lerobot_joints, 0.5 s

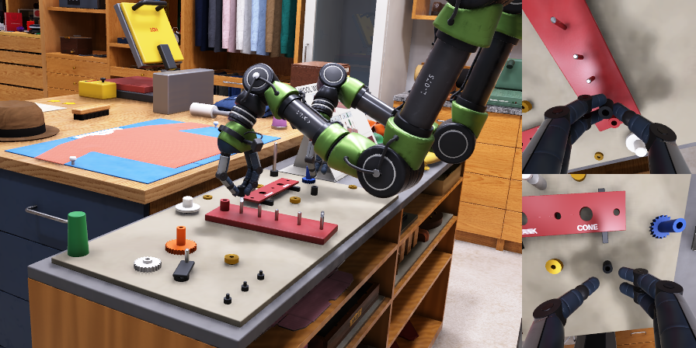R joints -8 8 108 39 -107 112, 491 -103 82, 0 -5 -100, 3 -100 5, 26, tips 0 -22 146, 12 21 147, -12 21 147. L joints -9 13 104 -34 -103 -121, 543 197 92, -6 -7 -100, 47 88 -9, 7, tips 0 12 145, 12 -12 146, -12 -12 146. Torso joints 653. Base. Camera -113 1282 480, 47 -84 -27, -87 -50 5
{"right_j1.pos": -8.3, "right_j2.pos": 8.3, "right_j3.pos": 108.5, "right_j4.pos": 38.6, "right_j5.pos": -107.3, "right_j6.pos": 111.8, "right_grip.pos": 20, "right_thumb_x.pos": 0.0, "right_thumb_y.pos": -21.6, "right_thumb_z.pos": 145.7, "right_index_x.pos": 11.5, "right_index_y.pos": 21.1, "right_index_z.pos": 146.6, "right_middle_x.pos": -11.5, "right_middle_y.pos": 21.1, "right_middle_z.pos": 146.6, "left_j1.pos": -9.1, "left_j2.pos": 13.5, "left_j3.pos": 103.9, "left_j4.pos": -34.0, "left_j5.pos": -102.7, "left_j6.pos": -121.5, "left_grip.pos": 5, "left_thumb_x.pos": 0.0, "left_thumb_y.pos": 11.8, "left_thumb_z.pos": 144.6, "left_index_x.pos": 11.5, "left_index_y.pos": -11.8, "left_index_z.pos": 146.0, "left_middle_x.pos": -11.5, "left_middle_y.pos": -11.9, "left_middle_z.pos": 146.2, "t1.pos": 652.7, "forward.pos": 0.0, "left.pos": 0.0, "turn_left.pos": 0.0}

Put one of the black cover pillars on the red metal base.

{"right_j1.pos": -8.3, "right_j2.pos": 8.3, "right_j3.pos": 108.5, "right_j4.pos": 38.6, "right_j5.pos": -107.3, "right_j6.pos": 111.8, "right_grip.pos": 20, "right_thumb_x.pos": 0.0, "right_thumb_y.pos": -21.9, "right_thumb_z.pos": 145.8, "right_index_x.pos": 11.5, "right_index_y.pos": 21.4, "right_index_z.pos": 147.1, "right_middle_x.pos": -11.5, "right_middle_y.pos": 21.4, "right_middle_z.pos": 147.1, "left_j1.pos": -10.7, "left_j2.pos": 14.5, "left_j3.pos": 102.4, "left_j4.pos": -34.1, "left_j5.pos": -103.2, "left_j6.pos": -119.9, "left_grip.pos": 0, "left_thumb_x.pos": 0.0, "left_thumb_y.pos": 4.3, "left_thumb_z.pos": 141.6, "left_index_x.pos": 11.5, "left_index_y.pos": -5.9, "left_index_z.pos": 144.0, "left_middle_x.pos": -11.5, "left_middle_y.pos": -5.7, "left_middle_z.pos": 143.9, "t1.pos": 652.7, "forward.pos": 0.0, "left.pos": 0.0, "turn_left.pos": 0.0}
